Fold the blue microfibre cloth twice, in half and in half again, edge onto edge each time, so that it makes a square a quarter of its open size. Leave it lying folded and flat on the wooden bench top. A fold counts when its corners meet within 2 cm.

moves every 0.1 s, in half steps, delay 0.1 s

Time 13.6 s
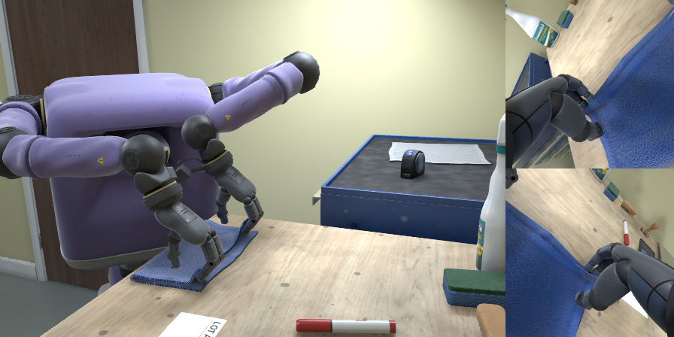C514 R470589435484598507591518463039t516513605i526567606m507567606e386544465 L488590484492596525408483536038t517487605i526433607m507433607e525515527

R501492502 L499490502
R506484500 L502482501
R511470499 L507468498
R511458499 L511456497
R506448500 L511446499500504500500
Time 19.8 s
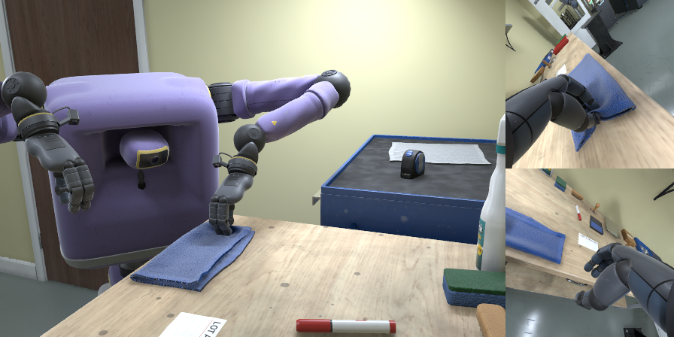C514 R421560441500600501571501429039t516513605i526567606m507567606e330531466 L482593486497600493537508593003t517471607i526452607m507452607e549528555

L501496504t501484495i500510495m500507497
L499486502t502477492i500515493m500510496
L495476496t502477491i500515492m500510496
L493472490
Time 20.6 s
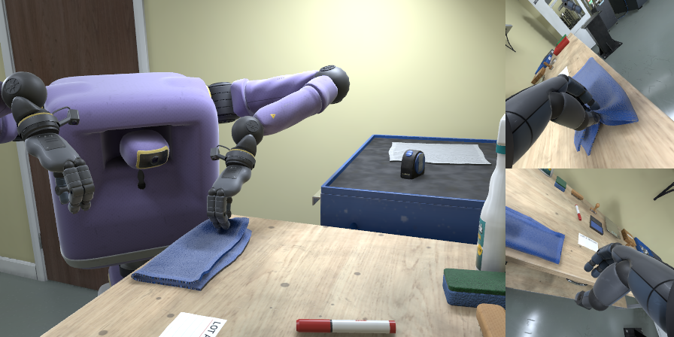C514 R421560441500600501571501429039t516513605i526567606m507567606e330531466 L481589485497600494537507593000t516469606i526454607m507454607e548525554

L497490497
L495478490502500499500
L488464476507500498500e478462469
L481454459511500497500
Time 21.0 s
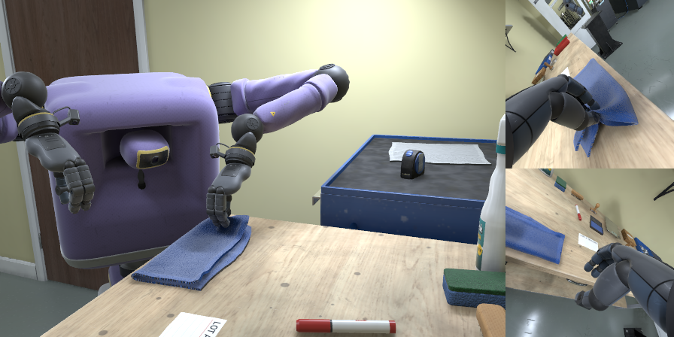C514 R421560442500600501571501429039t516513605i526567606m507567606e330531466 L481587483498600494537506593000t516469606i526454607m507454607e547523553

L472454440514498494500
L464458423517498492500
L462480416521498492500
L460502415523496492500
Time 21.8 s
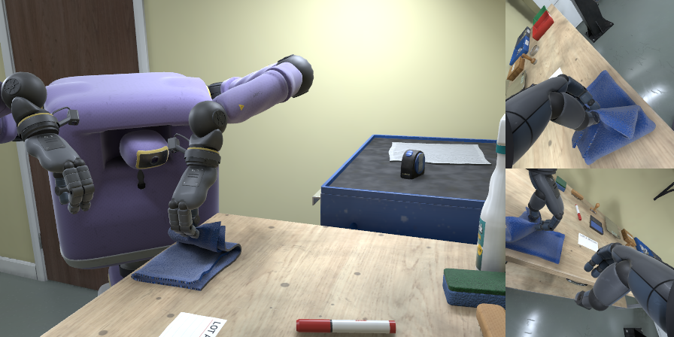C514 R421560441500600501571501429039t516513605i526567606m507567606e330531466 L468582453507597521533477592000t516469606i526455607m507454607e520518522

L483526460502498499500
L489514468
L492504479e470508483
L495500488i500514492m500508496e482506491
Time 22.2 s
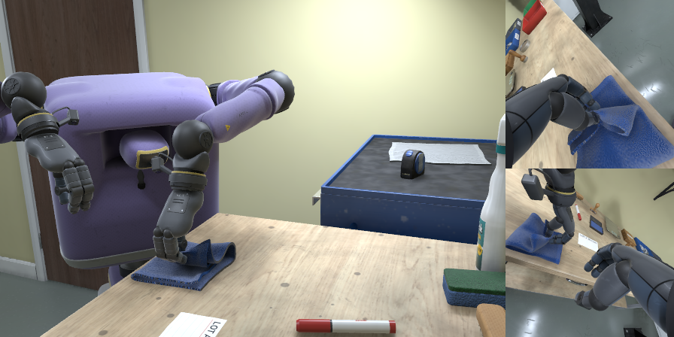C514 R421560441500600501571501429039t516513605i526567606m507567606e330531466 L464589443508596525532474591000t516469606i526455607m507455607e509525514

L498496493t502487495i500506496m500501498e491508495
L499496498t501504499i500490499m500489500e493508496
L501496498t500516499i500483499m500479499e493506496
L501496498t500519500i500480500
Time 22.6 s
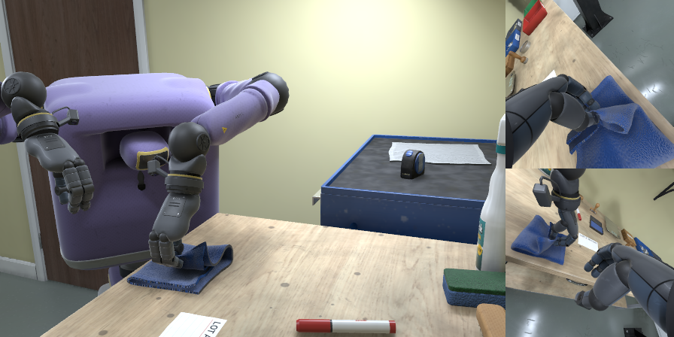C514 R421560441500600501571500429039t516513605i526567606m507567606e330531465 L463589441508597525532474591002t517469606i526452607m507452607e507525513

Lm500487500
Lt500507500i500494500
Lt500502500
hold
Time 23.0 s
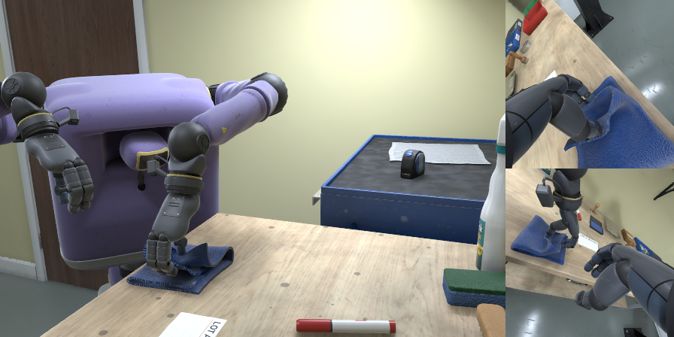C514 R421560441500600501571501429039t516513605i526567606m507567606e330531465 L463589440508597525532474591038t516487606i526433607m507433607e506525513

hold
hold
hold
L503498505
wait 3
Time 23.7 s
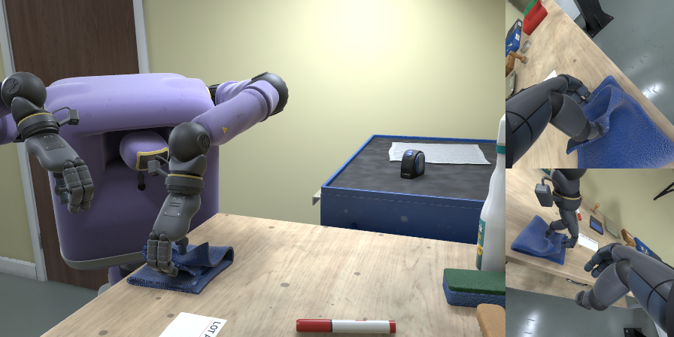C514 R421560441500600501571501429039t516513605i526567606m507567606e330531465 L463589440508597525532474591039t516487606i526433607m507433607e507525513

L500490500
L499482496
L496470493
L495458490
L495442496
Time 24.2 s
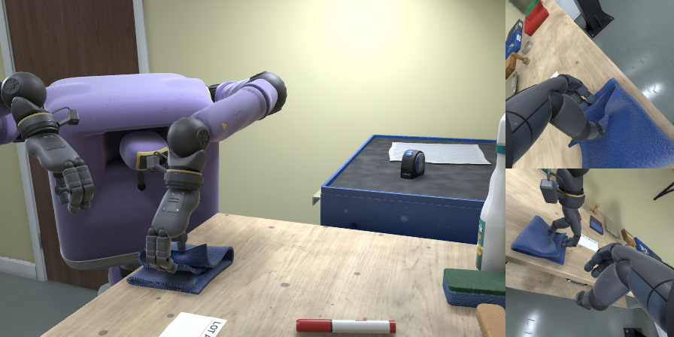C514 R421560441500600501571501429039t516513605i526567606m507567606e330531465 L463586439508597525532474591039t516487606i526433607m507433607e505525513

L497432512498500501500
L497432539491500504500e534452527
Re502504499 L496440565486500504500e554442543
L494446584484500506500e565444556
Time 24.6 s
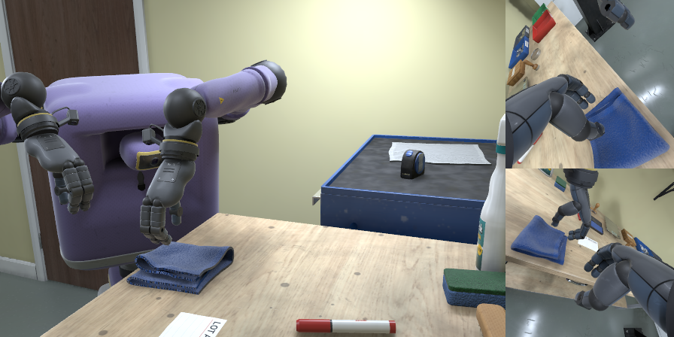C514 R421560441500600501571501429039t516513605i526567606m507567606e330531465 L461573441507597522532477592039t516487606i526433607m507433607e507517516

L492452593481500507500e563448562
L489460595481500507500
L490468593481500507500
L493484575486500504500
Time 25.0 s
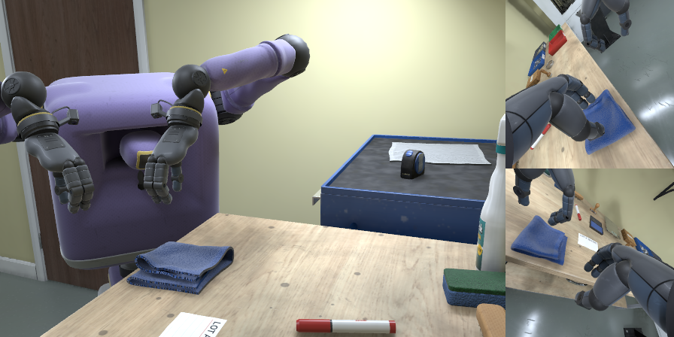C514 R421560441500600500571500429039t516513605i526567606m507567606e330531466 L459562460503600508533492594039t516487606i526433607m507433607e521505529

L494490548493502502500
L495494524498502501500
L499498510499500502500
hold
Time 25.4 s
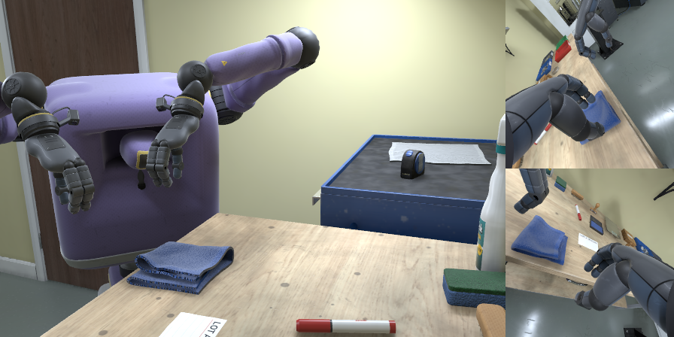C514 R421560441500600501571501429039t516513605i526567606m507567606e330531465 L458560471500600500534500594039t516487606i526433607m507433607e527502536

hold
hold
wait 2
L498498501
hold
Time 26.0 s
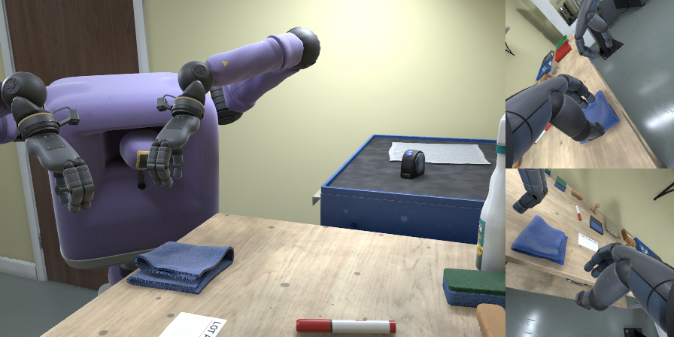C514 R421560441500600501571501429039t516513605i526567606m507567606e330531465 L458560471500600500533500594039t516487606i526433607m507433607e527502536

hold
L500504494
L501512482e491506487
L505526462
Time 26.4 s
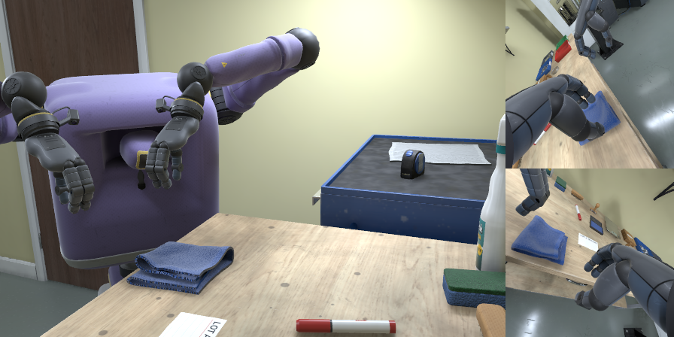C514 R421560442500600501571501429039t516513605i526567606m507567606e330531465 L458561469499600500533500594039t516487606i526433607m507433607e526502536

L506536445501502498500
L504546437
L505550433500502500500
L505548433500504500500
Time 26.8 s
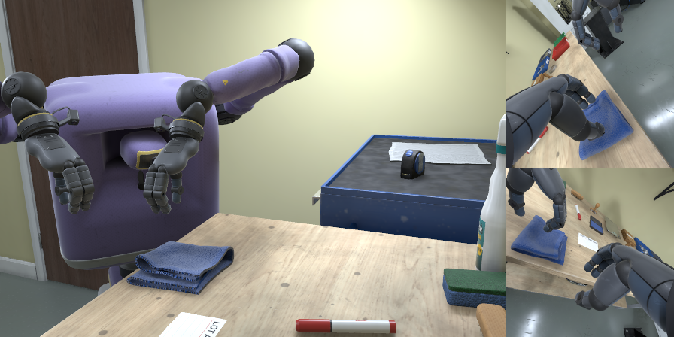C514 R421560441500600501571501429039t516513605i526567606m507567606e330531465 L459570457500600501534499594039t516487606i526433607m507433607e523508529

L506546435e471544462
L505546441e467542463
L504546449500502500500
L503542468
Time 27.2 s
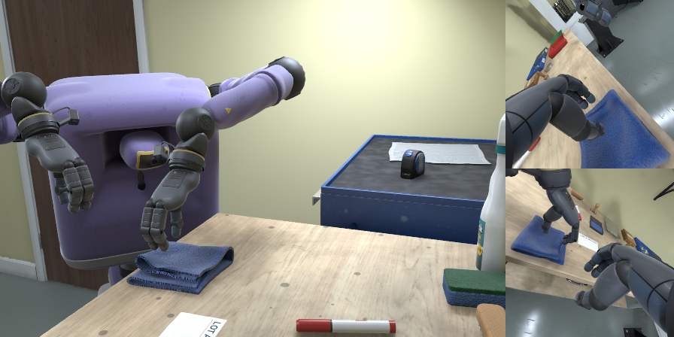C514 R421560441500600501571501429039t516513605i526567606m507567606e330531465 L460581442501600502536498593039t516487606i526433607m507433607e516518520

L502534486
L501526496
L502520501
L501514502
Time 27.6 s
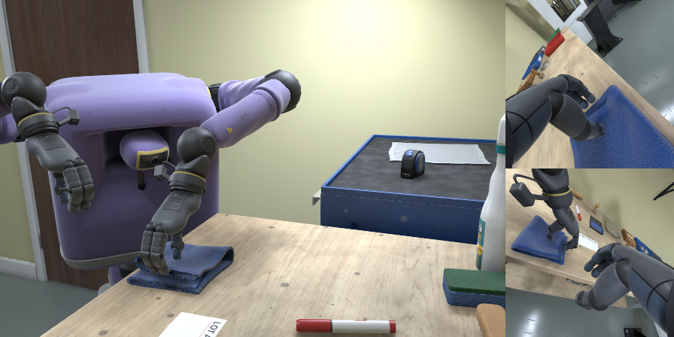C514 R421560441500600501571501429039t516513605i526567606m507567606e330531465 L460589438501600502537498593039t516487606i526433607m507433607e514524517

L501508502
L499502502
Lt500499500
hold
hold
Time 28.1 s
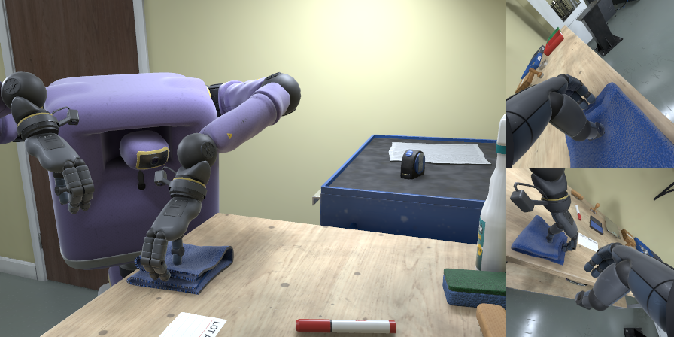C514 R421560441500600501571501429039t516513605i526567606m507567606e330531465 L460591438501600502537498593039t517487606i526433607m507433607e514526516

hold
L501500504
L501502504t500494500i500505500m500505500
L501502504
L502500507i500505500m500505500
L502498509t500495500i500505500m500505500
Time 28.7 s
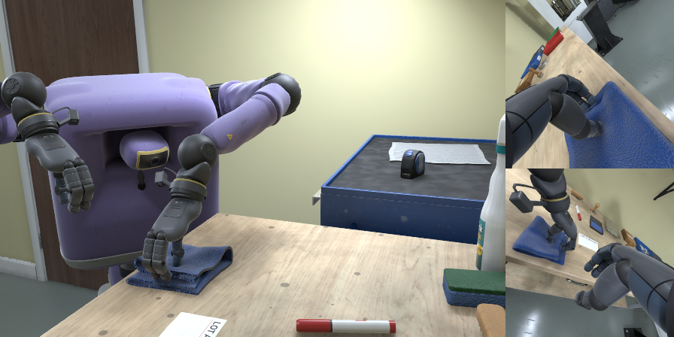C514 R421560441500600501571501429039t516513605i526567606m507567606e330531465 L461591439501600502537498593031t517483606i526437607m507437607e514526516

L502498509t500495500i500505500m500505500
L504498509t500495500i500505500m500505500
L504498509t500495500i500505500m500505500
L502498509t500495500i500505500m500505500
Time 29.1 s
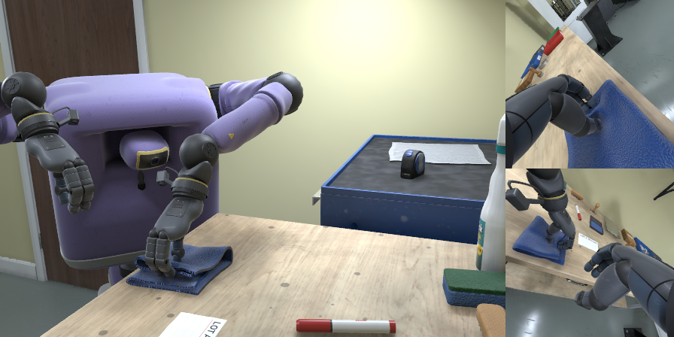C514 R421560441500600501571501429039t516513605i526567606m507567606e330531465 L461591440501600502537498593020t517478606i526442607m507442607e515526517

L502498509t500495500i500505500m500505500
L504498509t500494500i500506500m500506500
L504498509t500494500i500506500m500506500
L504498509t500494500i500506500m500506500e501494502
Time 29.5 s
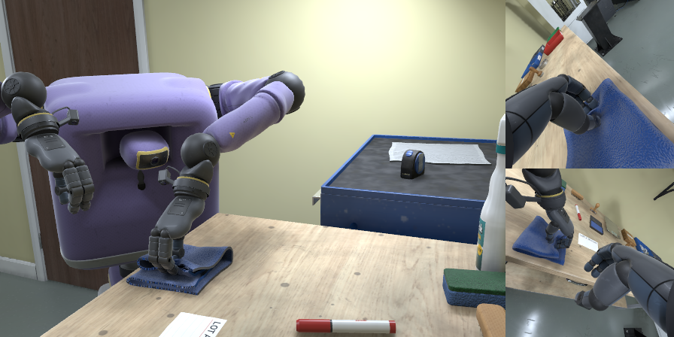C514 R421560441500600501571501429039t516513605i526567606m507567606e330531465 L462591441501600502537498593009t517473606i526448607m507448607e516525518

L504500509t500493499i500506499m500506499
Lt500492499i500507499m500507499
Lt500496499i500507499m500507499
Lt501491498i500505498m500504499
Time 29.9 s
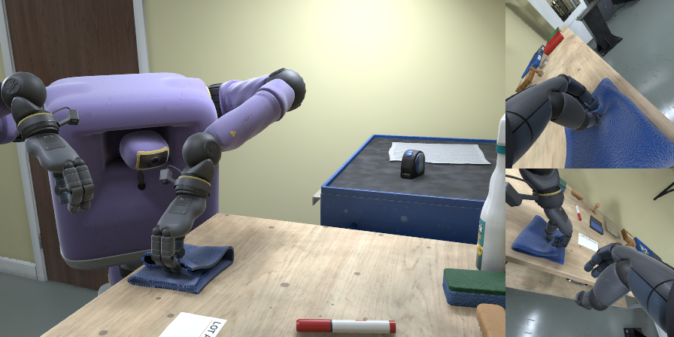C514 R421560441500600501571501429039t516513605i526567606m507567606e330531465 L462591442500600502537498593004t516471607i526451608m507451608e517524518

Lt501483495i500510495m500507497
L501498504t502475491i500514492m500509495
L499490502t502474490i500515491m500510495
L498480501502500499500i500515492
L498474499507500498500
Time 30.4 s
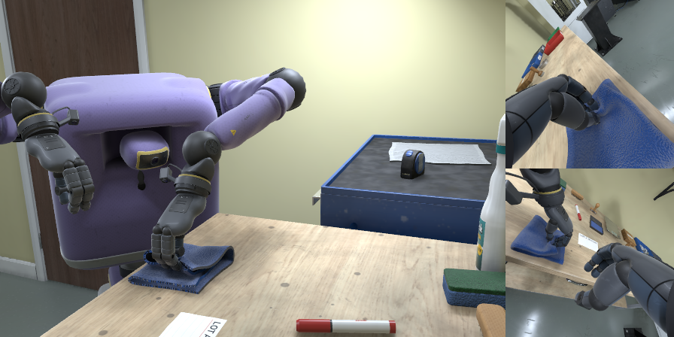C514 R421560441500600501571501429039t516513605i526567606m507567606e330531465 L462590442501600502537498593002t516470607i526453608m507453608e517524519

L497472497507500496500
L497480497
hold
hold
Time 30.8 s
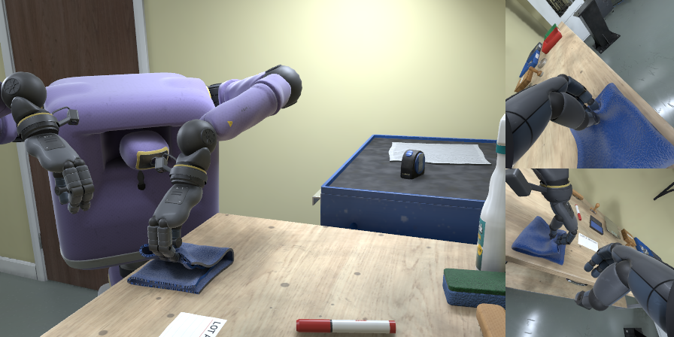C514 R421560441500600501571501429039t516513605i526567606m507567606e330531465 L462586441503600506537493593002t516470607i526453608m507453608e514522518

hold
L500492500502500501500
L500486494502498501500
L496490486500496500500
L495498482500494500500
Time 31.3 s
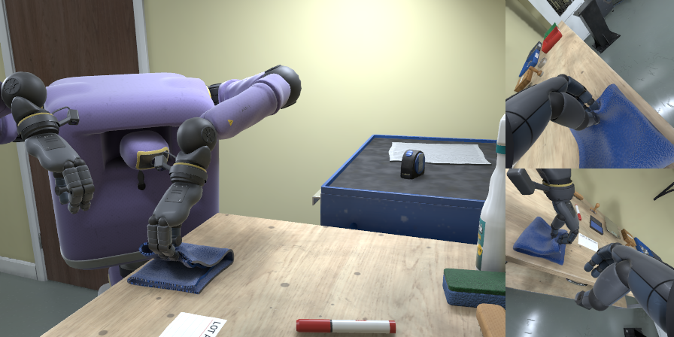C514 R421560441500600501571501429039t516513605i526567606m507567606e330531465 L462585440503600507536492593002t516470607i526453607m507453608e514522517

L498510487498496501500
L499520496493498502500
L502522501491500502500
L501520502493500502500
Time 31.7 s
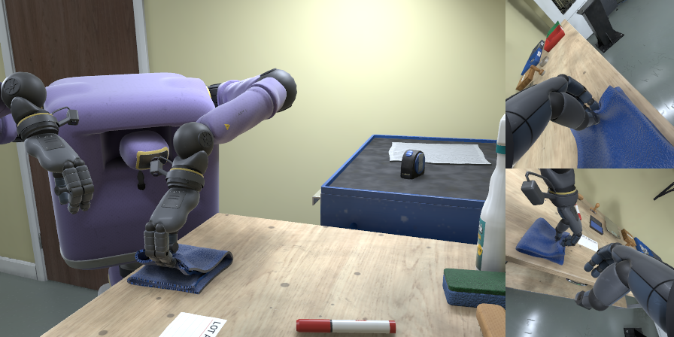C514 R421560441500600501571501429039t516513605i526567606m507567606e330531465 L461587437502600505533494594002t516470607i526453608m507453608e512524516

L501516504
L500508506498500501500
L501502504e495498496
Le496498499
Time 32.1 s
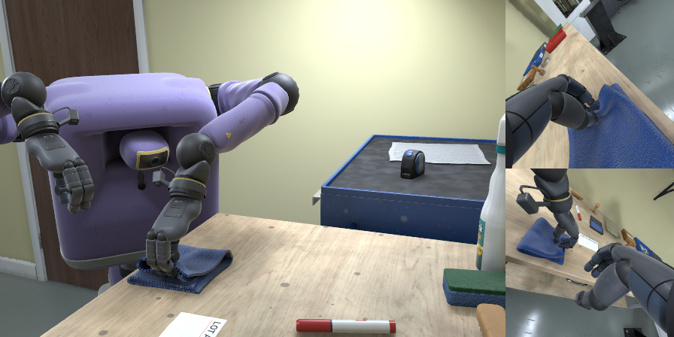C514 R421560441500600501571501429039t516513605i526567606m507567606e330531465 L461591437500600502534498594002t516470607i526453608m507453608e513526516

hold
hold
Lt503477491m500509496
Lt502486495i500506496m500502498
L499500502t501504499i500491499m500489500
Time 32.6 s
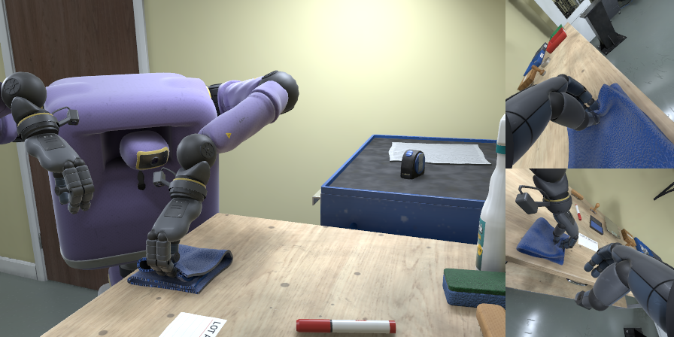C514 R421560441500600501571501429039t516513605i526567606m507567606e330531465 L461591437500600502534498594002t516470607i526453608m507453608e512525516

Lt500517499i500480499m500482499
Lt500520499i500480499m500483499
Lt500520499i500486499m500486499
Lt500515498i500494499m500494499
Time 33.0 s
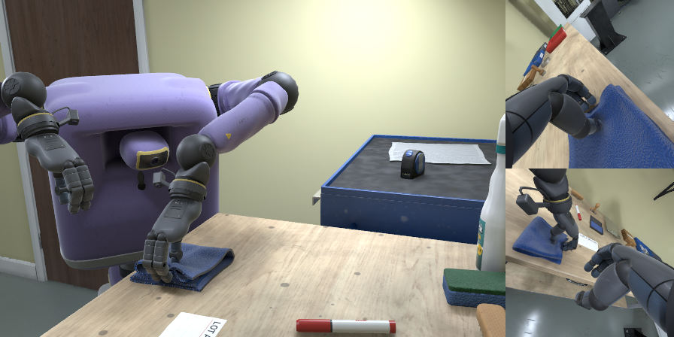C514 R421560441500600501571501429039t516513605i526567606m507567606e330531465 L461591437500600502534498594034t517484606i526434607m507434607e512525516

Lt501510499i500498500m500498500
hold
L500496500
L499496498t500501500
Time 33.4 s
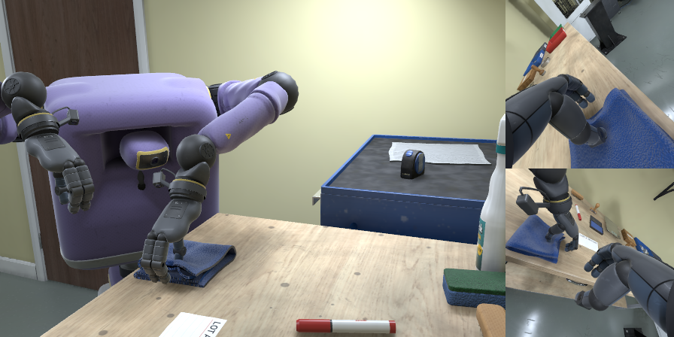C514 R421560441500600501571501429039t516513605i526567606m507567606e330531465 L461591437500600502534498594048t517495605i526431606m507431606e512525516

L497498497t500499500
L497498497t499497501
L499498498t500495501
L499498498t500495501
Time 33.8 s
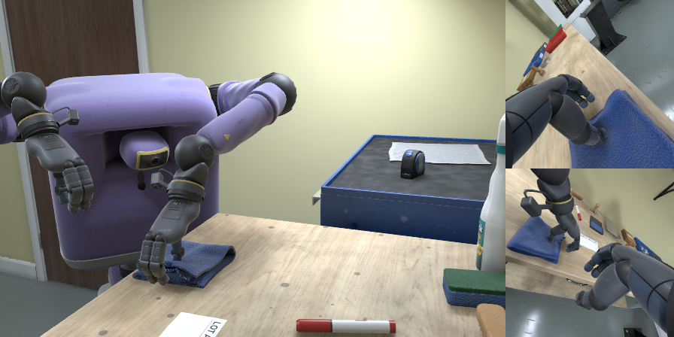C514 R421560441500600501571501429039t516513605i526567606m507567606e330531465 L460591436500600502534498594048t517495605i526431606m507431606e511526515

L499498498t500494500
L497496497t500495500
L497496497t500495500
L497498497
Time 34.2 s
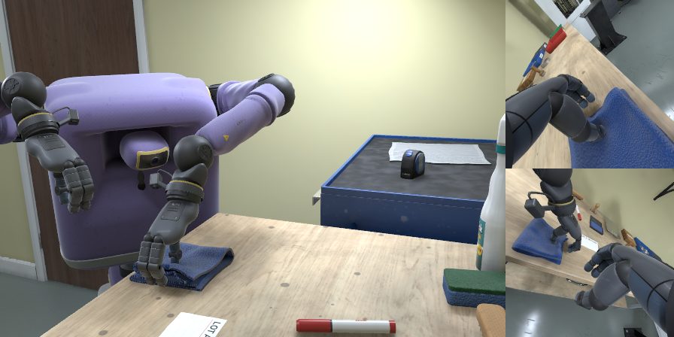C514 R421560441500600501571501429039t516513605i526567606m507567606e330531465 L460591434500600502534498594043t517489605i526431606m507431606e510526515

L499498498
L499498498
hold
L498496499
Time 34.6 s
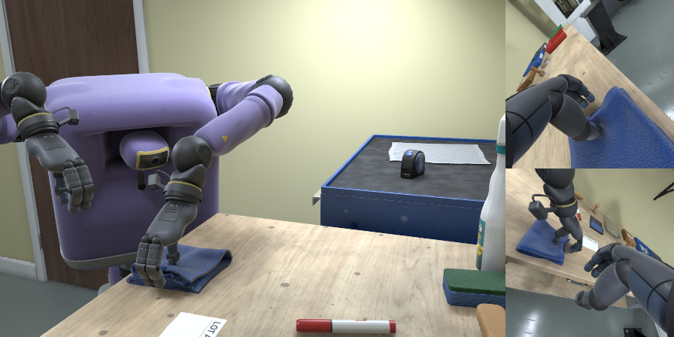C514 R421560441500600501571501429039t516513605i526567606m507567606e330531465 L459591433500600502534498594041t517488606i526431606m507431606e509527514

L498488499
L498478499
L500460500t499500500
L499442502t500501500
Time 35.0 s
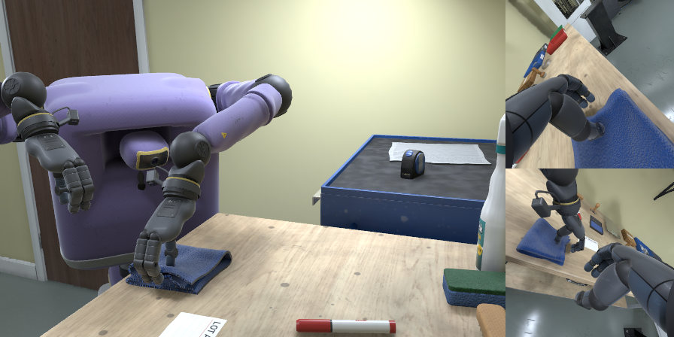C514 R421560441500600501571501429039t516513605i526567606m507567606e330531465 L459588432500600502534498594041t517487606i526431606m507431606e509527514

L499426516e505458512
L500420535
L500426563t500501500
L500436585498500499500
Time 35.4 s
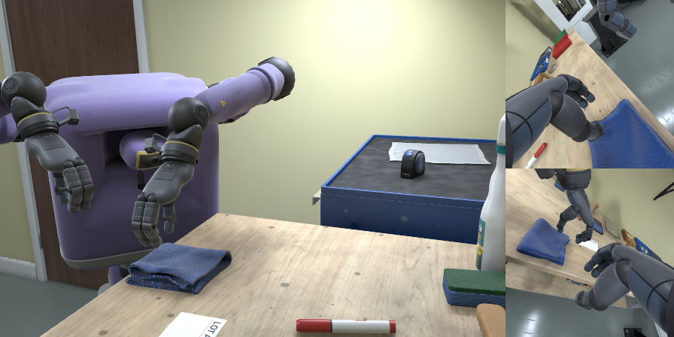C514 R421560441500600501571500429039t516513605i526567606m507567606e330531465 L459572437500600501533499594041t517488606i526431606m507431606e511517517

L499448598
L498456601e541452554
L499468598499500502500e535462550
L498478591e532470547
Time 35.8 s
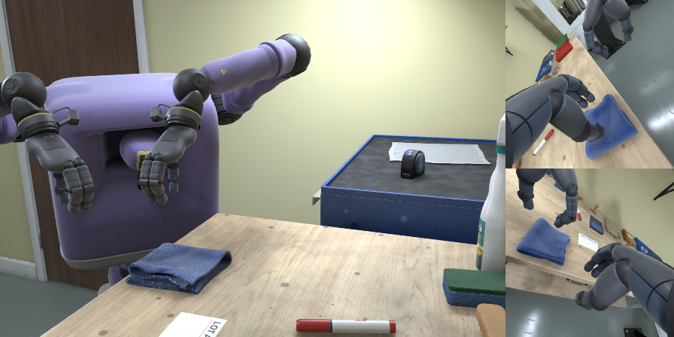C514 R421560441500600501571501429039t516513605i526567606m507567606e330532465 L458562458500600500533500594042t517488606i526431606m507431606e520505528

L499488568
L498494541
L499496518
hold
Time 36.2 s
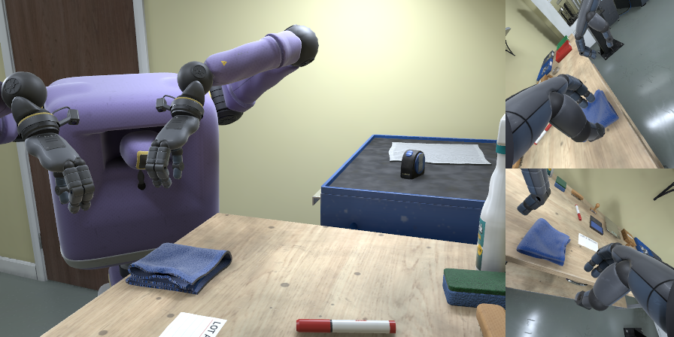C514 R421560441500600501571501429039t516513605i526567606m507567606e330531465 L458560470500600500533500594042t517488605i526431606m507431606e526500536

L499498504
hold
L500500500
L502504492501502498500
L504512478505502497500
L507526456509500496500
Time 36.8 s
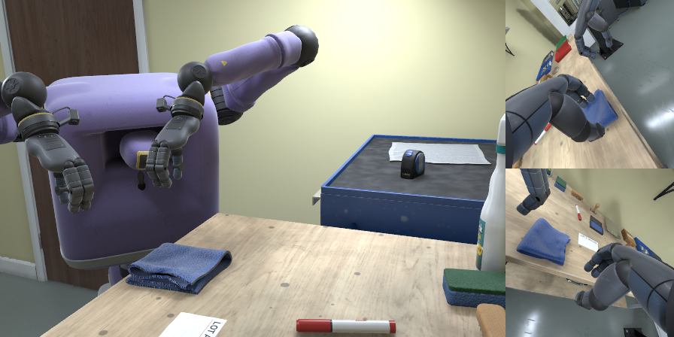C514 R421560441500600501571501429039t516513605i526567606m507567606e331531465 L458560470500600500534500594042t517488605i526431606m507431606e526501536

L508540436512500495500
L512548424514502496500
L512552422514502496500e456550443
L514552425514502496500
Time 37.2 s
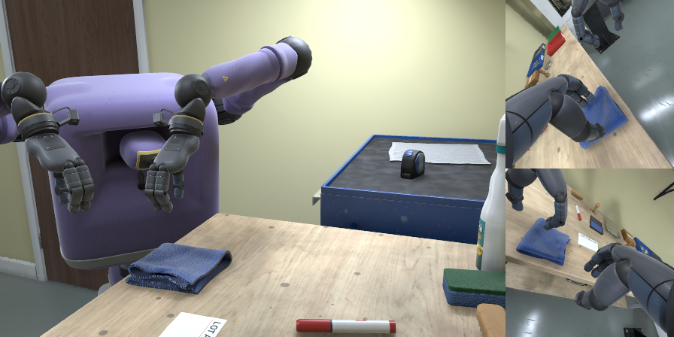C514 R421560441500600501571501429039t516513605i526567606m507567606e330531465 L460569457503599510534490593042t517488605i526431606m507431606e520509526

L512548431512502495500
L505548447507500496500
L500550465503500497500
L498544479
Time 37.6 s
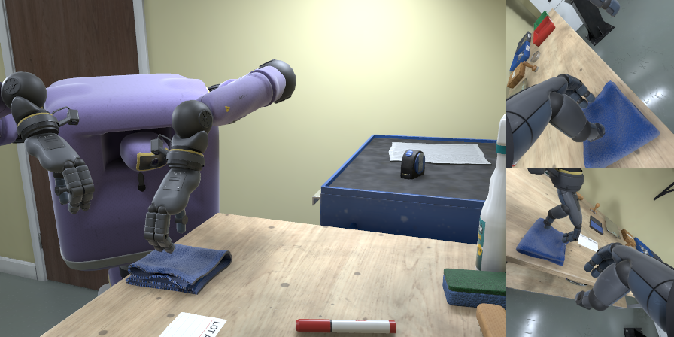C514 R421560441500600501571501429039t516513605i526567606m507567606e331532465 L462581442507598519535480591042t517488606i526431606m507431606e510520516

L498534487
L496524493
L498518493
L499512496
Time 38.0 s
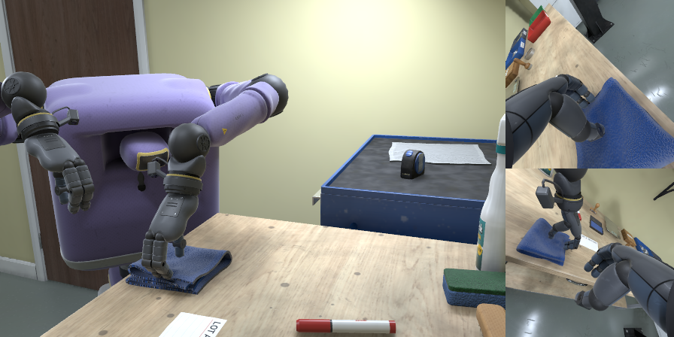C514 R421560441500600501571501429039t516513605i526567606m507567606e330532465 L462589438508598519535479591042t517488605i526431606m507431606e506527513

L499506498
hold
hold
hold
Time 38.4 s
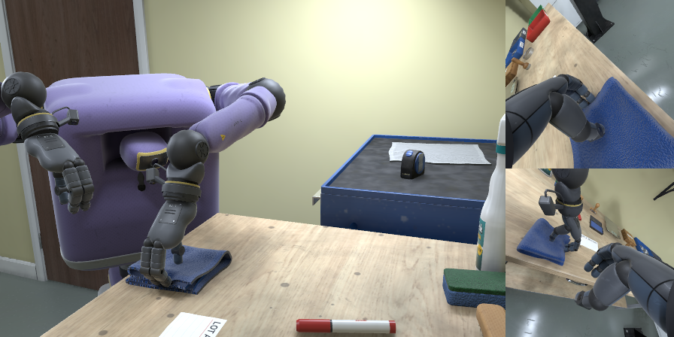C514 R421560441500600501571501429039t516513605i526567606m507567606e330532465 L461591436508598519535480591042t517488606i526431606m507431606e505528512

L501488502e494494500
L499476502
L499458502498500501500
L500442506493500504500
